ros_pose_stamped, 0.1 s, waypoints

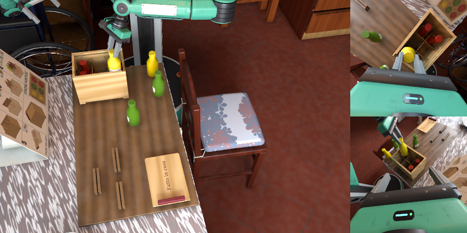R 427 -343 377, 35 68 -64, 88 -48 -2, 110. L 520 -86 260, 23 -27 -94, -75 -66 1, 30. Base. Camera 1630 156 1281, -61 1 -79, -1 100 2
right_pose: {position: {x: 0.4267, y: -0.3430, z: 0.3774}, orientation: {x: -0.780, y: -0.461, z: -0.359, w: 0.223}}
right_gripper: {position: 0.1100}
left_pose: {position: {x: 0.5203, y: -0.0859, z: 0.2601}, orientation: {x: 0.897, y: -0.403, z: 0.162, w: 0.076}}
left_gripper: {position: 0.0301}
base: {forward: 0.0000, left: 0.0000, turn_left: 0.000}

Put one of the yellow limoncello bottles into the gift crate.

right_pose: {position: {x: 0.4263, y: -0.3428, z: 0.3776}, orientation: {x: -0.780, y: -0.462, z: -0.359, w: 0.222}}
left_pose: {position: {x: 0.5198, y: -0.0859, z: 0.1938}, orientation: {x: 0.899, y: -0.400, z: 0.163, w: 0.076}}
left_gripper: {position: 0.0201}
base: {forward: -0.0007, left: 0.0001, turn_left: 0.000}
